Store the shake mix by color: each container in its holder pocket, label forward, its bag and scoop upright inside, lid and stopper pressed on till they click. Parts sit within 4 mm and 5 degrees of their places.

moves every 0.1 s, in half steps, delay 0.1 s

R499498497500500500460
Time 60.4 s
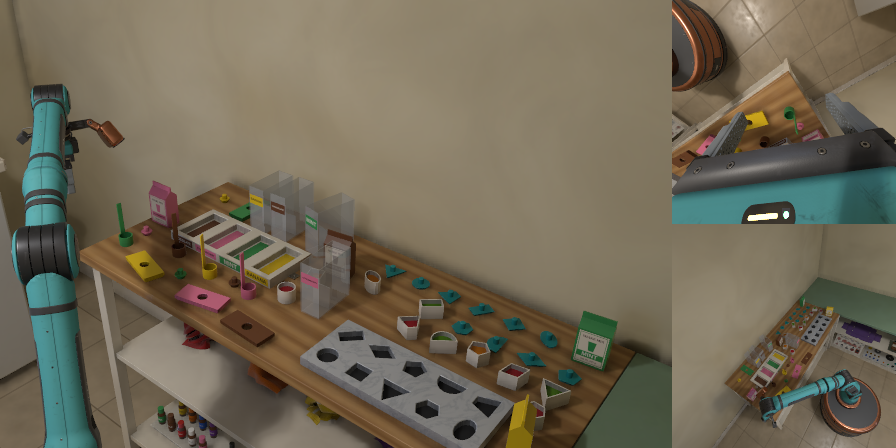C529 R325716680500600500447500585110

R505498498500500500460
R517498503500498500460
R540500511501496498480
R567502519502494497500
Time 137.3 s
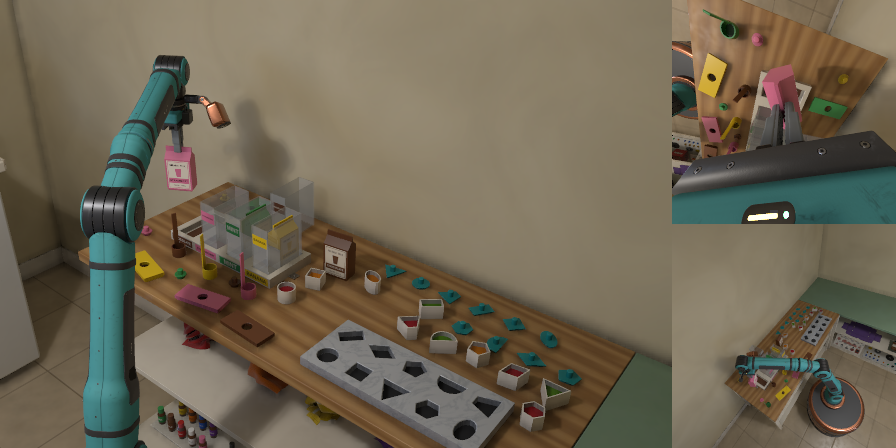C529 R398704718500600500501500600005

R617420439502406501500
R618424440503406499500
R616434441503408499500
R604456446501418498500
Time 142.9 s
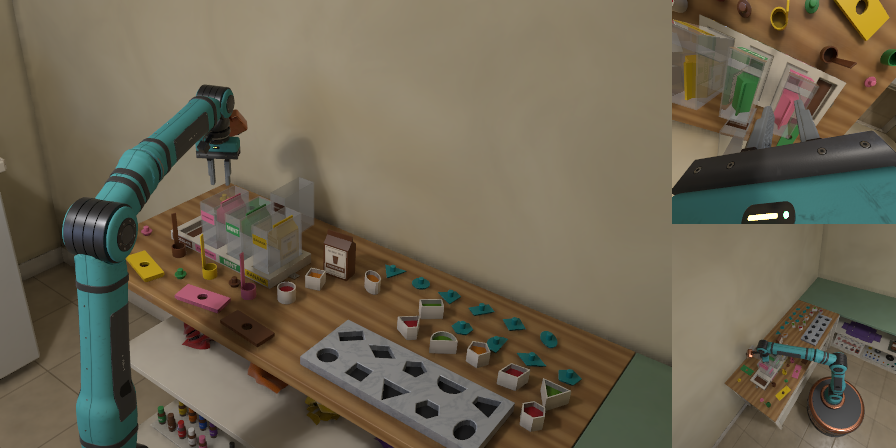C529 R427718685500600500401500490029

R476536416500402500500
R476538416500402500500
R476540416499400502500
R476540416499402502500
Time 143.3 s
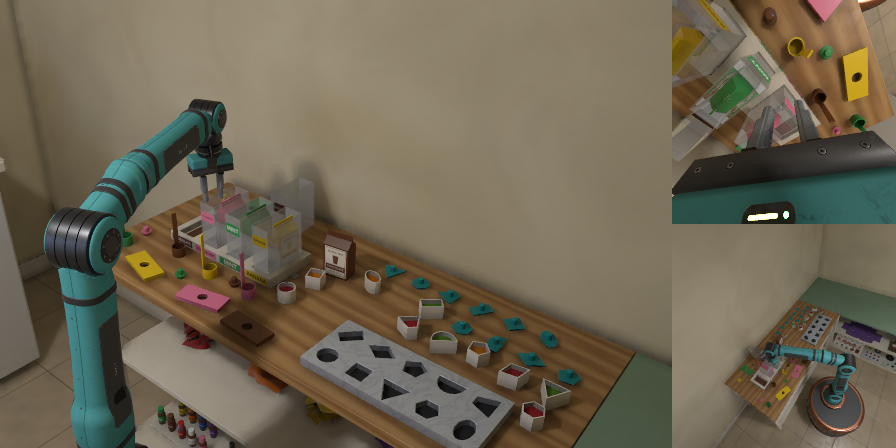C529 R424724672500600500419500442029

R477538418499406502500
R479534426500414500500
R483526440500432500500
R488518456500450500500
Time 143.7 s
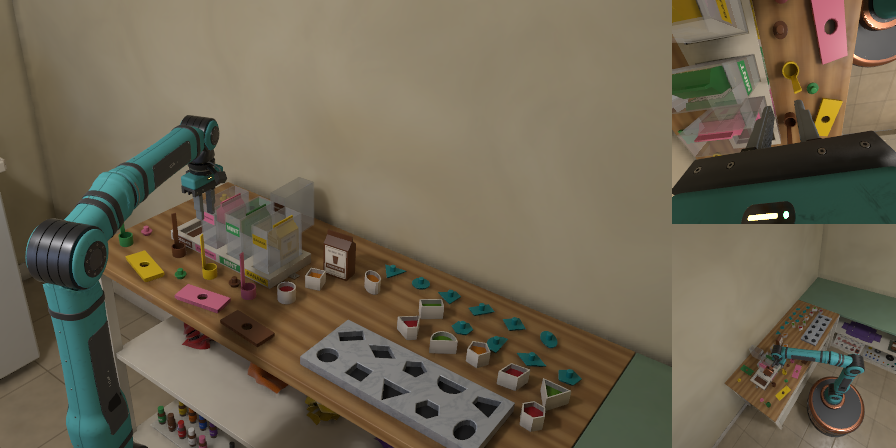C529 R421730660500600500456500410029

hold
R496504486
hold
R499500497500498500500
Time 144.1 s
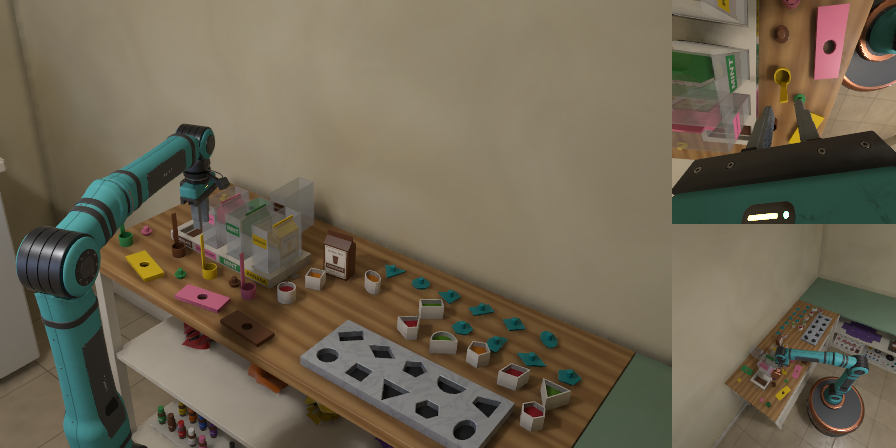C529 R420732657500600500472500404029

R499498497
hold
hold
R498508499
R498520499500502500500
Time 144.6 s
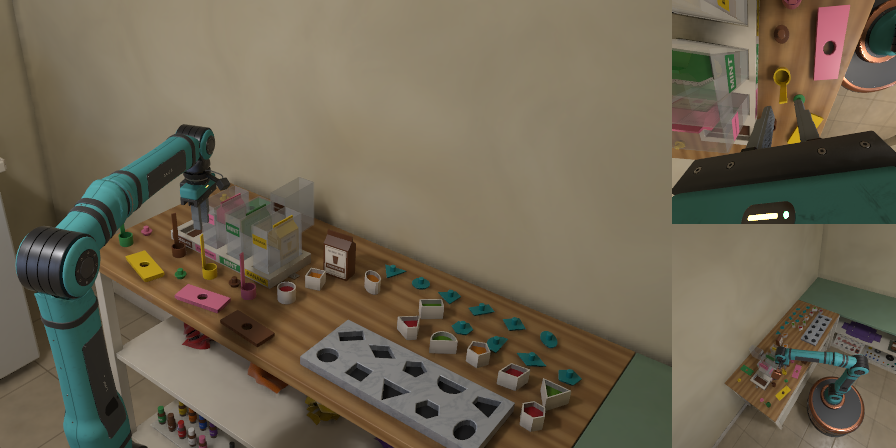C529 R420732656500600500472500404029

R497540501
R497554501
R498554499
R498544499
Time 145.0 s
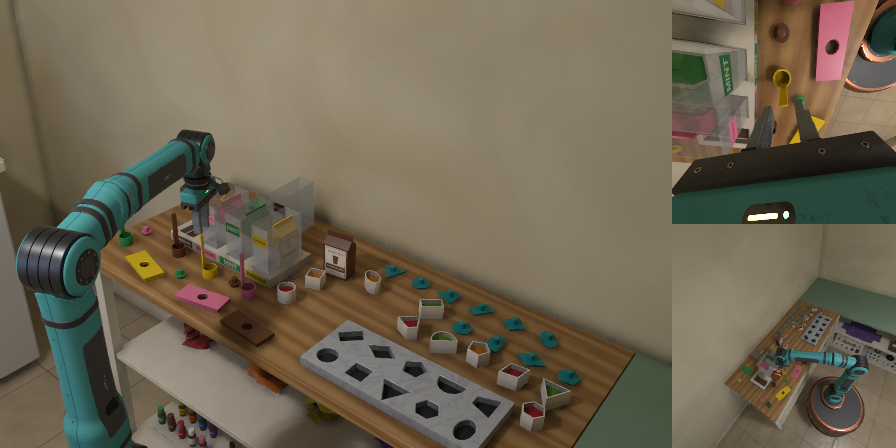C529 R419738657500600500471500404029

R499526497
hold
R499504497
R499500497502502501495
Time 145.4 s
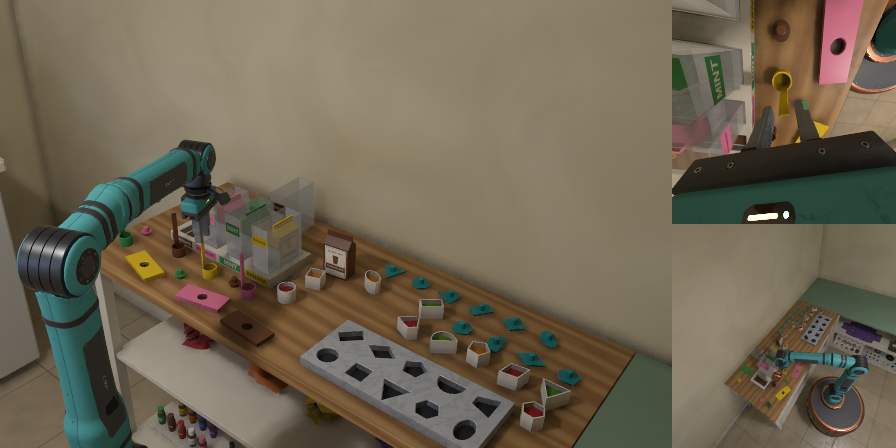C529 R419743657500600500471500404029

hold
R499498497500500500495
R499498497500500500500
R499498497500500500495
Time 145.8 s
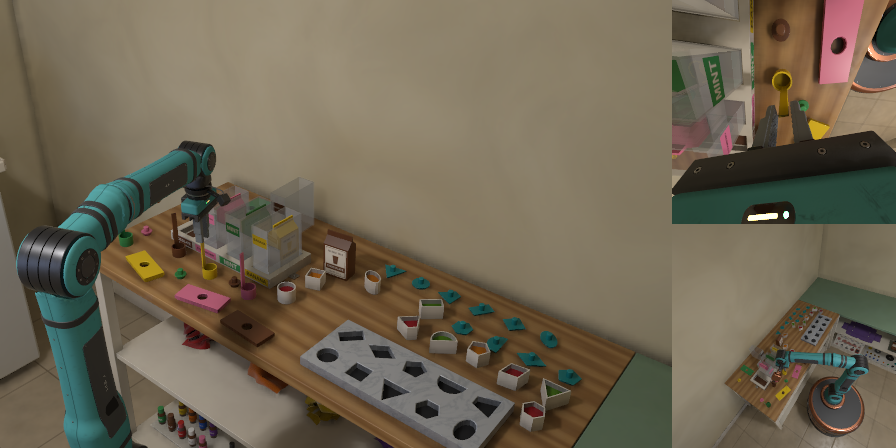C529 R419743657500600500471500404019

hold
R499496497500500500495
hold
hold
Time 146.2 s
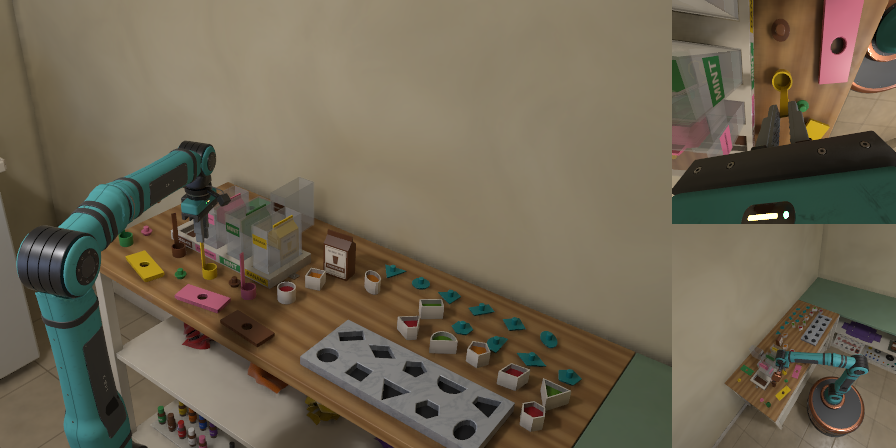C529 R419743657500600500471500404013

hold
R499486497500500500496
R499470497
R501440498500502500500
R504410497500504500500
